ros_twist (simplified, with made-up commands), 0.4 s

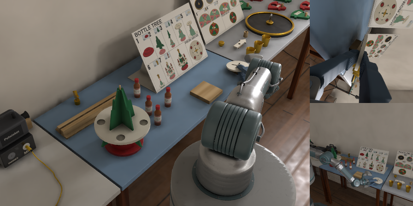R 311 -832 38, 75 -63 -22, 18 -13 97, 8. Base. Camera -177 644 1074, 43 -63 -65, -83 -56 0

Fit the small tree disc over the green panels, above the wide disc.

twist: {linear: {x: -0.002, y: -0.001, z: 0.065}, angular: {x: -0.21, y: -0.27, z: 0.00}}
gripper: {position: 0.000}
cmd_vel: {linear: {x: 0.000, y: 0.000}, angular: {z: 0.000}}
